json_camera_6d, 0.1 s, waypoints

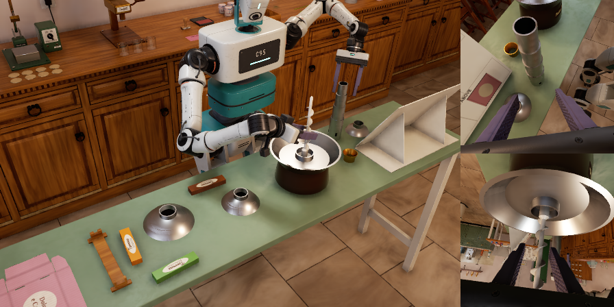R 264 -73 1464, 69 5 72, -62 -46 63, 49. L 480 -261 1794, -19 97 13, -93 -23 30, 74. Base. Camera 1017, 0 -81 -59
{"right": {"position": [0.264, -0.073, 1.464], "rotation": [-0.364, 0.885, 0.290, -0.622, -0.463, 0.631], "gripper": 0.049}, "left": {"position": [0.480, -0.261, 1.794], "rotation": [-0.323, 0.067, -0.944, -0.927, -0.225, 0.301], "gripper": 0.074}, "base": [0.000, 0.000, 0.000]}

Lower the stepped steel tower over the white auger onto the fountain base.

{"right": {"position": [0.213, -0.059, 1.427], "rotation": [-0.367, 0.885, 0.285, -0.622, -0.461, 0.633], "gripper": 0.082}, "left": {"position": [0.481, -0.262, 1.795], "rotation": [-0.327, 0.069, -0.943, -0.927, -0.219, 0.306], "gripper": 0.074}, "base": [0.000, 0.000, 0.000]}
